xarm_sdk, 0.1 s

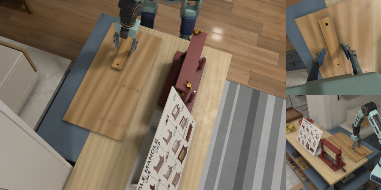R 442 -222 52, -2 -8 -100, 24 97 -8, 66. Base. Camera 1169 -136 1108, -42 2 -91, -8 100 5
arm.set_servo_cartesian([442.0, -222.4, 51.8, -175.3, -0.1, 165.9])
arm.set_gripper_position(406)
base.move(0.0, 0.0, 0.0)

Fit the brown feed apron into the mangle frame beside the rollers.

arm.set_servo_cartesian([441.9, -223.4, 41.8, -175.3, 0.0, 165.9])
base.move(-0.1, 0.0, 0.0)
